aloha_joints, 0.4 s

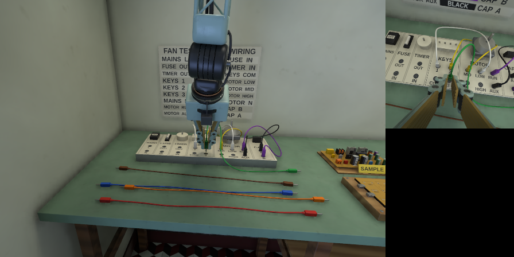R joints 57 51 123 40 -25 -8, 367 -693 90, 0 -50 -87, -100 0 0, 11. Torso joints 241. Base. Camera 361 2 416, 8 -93 -36, -100 -8 1
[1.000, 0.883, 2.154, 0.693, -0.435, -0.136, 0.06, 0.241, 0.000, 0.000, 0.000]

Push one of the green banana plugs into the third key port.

[0.999, 0.894, 2.150, 0.686, -0.440, -0.127, 0.00, 0.241, 0.000, 0.000, 0.000]
